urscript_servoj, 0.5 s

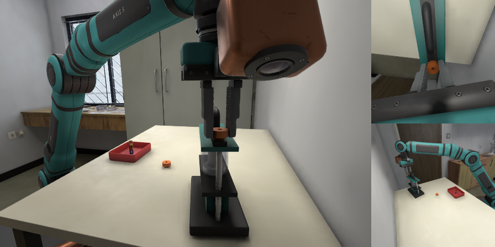R joints 19 32 50 0 98 44, 904 -283 1018, 0 0 -100, 89 46 0, 24. Camera 961 -565 1090, -36 91 -22, 93 36 -2
servoj([0.3232, 0.5503, 0.8743, -0.0003, 1.7116, 0.7718])
rq_move(200)

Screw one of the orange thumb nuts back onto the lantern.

servoj([0.3229, 0.5522, 0.8725, -0.0006, 1.7146, 2.0802])
rq_move(223)
